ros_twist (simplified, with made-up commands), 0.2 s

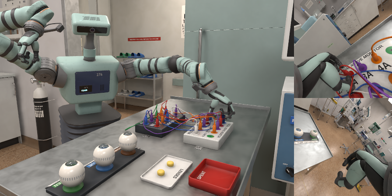R 480 -300 1142, -1 0 -100, 76 -65 0, 10, tips 14 23 90, 15 56 92, 5 36 62. L 740 337 922, 5 -6 -100, -75 -66 0, 20, tips 18 -13 90, 15 -57 92, 5 -37 63. Base. Camera 1361 -317 1194, -86 46 -21, 47 88 0

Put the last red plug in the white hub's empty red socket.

right_twist: {linear: {x: 0.001, y: -0.002, z: -0.001}, angular: {x: 0.00, y: 0.00, z: 0.00}}
right_gripper: {position: 0.011}
right_thumb: {thumb_x: 0.000, thumb_y: 0.000, thumb_z: 0.000}
right_index: {index_x: 0.000, index_y: 0.000, index_z: 0.000}
right_middle: {middle_x: 0.000, middle_y: 0.000, middle_z: 0.000}
left_twist: {linear: {x: -0.002, y: -0.002, z: -0.001}, angular: {x: 0.05, y: 0.05, z: 0.00}}
left_gripper: {position: 0.021}
left_thumb: {thumb_x: 0.000, thumb_y: 0.000, thumb_z: 0.000}
left_index: {index_x: 0.000, index_y: 0.000, index_z: 0.000}
left_middle: {middle_x: 0.000, middle_y: 0.000, middle_z: 0.000}
cmd_vel: {linear: {x: 0.000, y: 0.000}, angular: {z: 0.00}}
